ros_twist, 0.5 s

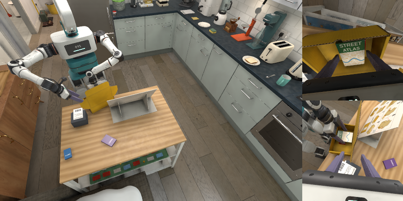R 535 -172 1012, -6 50 -86, 99 11 0, 64. L 439 2 814, 42 5 -91, -11 99 0, 103. Base. Camera 1485 -149 1913, -53 37 -76, 55 83 2

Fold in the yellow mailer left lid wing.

right_twist: {linear: {x: 0.000, y: 0.000, z: 0.000}, angular: {x: 0.00, y: 0.00, z: 0.00}}
right_gripper: {position: 0.064}
left_twist: {linear: {x: -0.052, y: 0.045, z: 0.185}, angular: {x: -0.21, y: 0.16, z: 0.29}}
left_gripper: {position: 0.103}
cmd_vel: {linear: {x: 0.000, y: 0.000}, angular: {z: 0.000}}
